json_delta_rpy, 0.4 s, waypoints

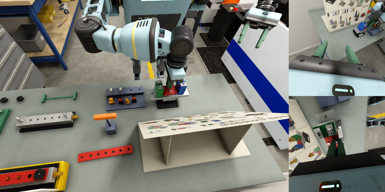R 499 -3 109, 0 -1 -100, -100 0 0, 7. L 408 338 230, 63 -44 -64, -57 -82 0, 58. Base. Camera 858 -165 566, -56 9 -82, 12 99 2

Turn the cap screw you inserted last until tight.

{"right": {"position": {"x": -1.2, "y": -0.1, "z": -0.5}, "rotation": {"roll": 0.0, "pitch": 0.0, "yaw": 31.8}, "grip": 0.20}, "left": {"position": {"x": -0.2, "y": -0.2, "z": -0.3}}, "base": {"forward": -0.5, "left": -0.4, "turn_left": 0.0}}
